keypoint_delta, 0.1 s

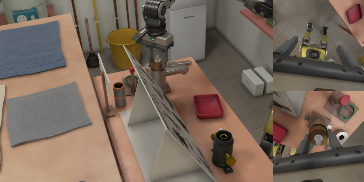R 22 737 1172, 1 100 0, -80 0 60, 48. L 446 491 949, 0 100 0, -72 0 69, 110. Base. Camera 855, -4 59 81, 100 8 0

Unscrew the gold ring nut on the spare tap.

R501500500500501532495499468 L500500500
